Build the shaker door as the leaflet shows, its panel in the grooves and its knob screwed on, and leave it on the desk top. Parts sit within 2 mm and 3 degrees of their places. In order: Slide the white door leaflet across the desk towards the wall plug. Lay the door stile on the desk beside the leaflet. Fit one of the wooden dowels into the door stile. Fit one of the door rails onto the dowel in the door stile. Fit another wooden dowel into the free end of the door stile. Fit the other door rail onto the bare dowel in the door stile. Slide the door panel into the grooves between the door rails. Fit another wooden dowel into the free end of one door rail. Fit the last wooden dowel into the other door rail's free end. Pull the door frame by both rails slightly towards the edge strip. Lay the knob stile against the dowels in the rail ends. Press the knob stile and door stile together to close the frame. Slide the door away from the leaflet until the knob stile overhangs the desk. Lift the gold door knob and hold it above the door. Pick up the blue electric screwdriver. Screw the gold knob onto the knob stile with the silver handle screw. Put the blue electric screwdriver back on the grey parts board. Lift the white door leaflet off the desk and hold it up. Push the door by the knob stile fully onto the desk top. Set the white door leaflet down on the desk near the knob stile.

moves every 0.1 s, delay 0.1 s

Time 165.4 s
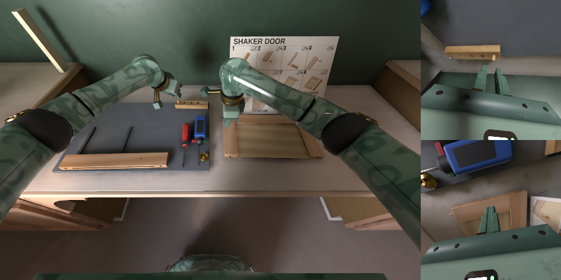C553 R520613351501600509503491600000e573565298 L468609392522582553407500538018e418561301 E500553

hold
hold
L499510502
L499521503500501500500
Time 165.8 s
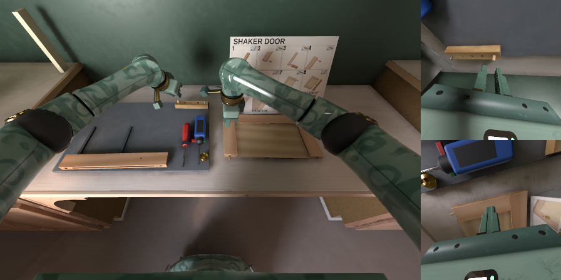C553 R520613351501600509503491600000e573565299 L468609392522582553407500538018e418561301 E500553

L499525502
L500520501
L500510500
L500504499
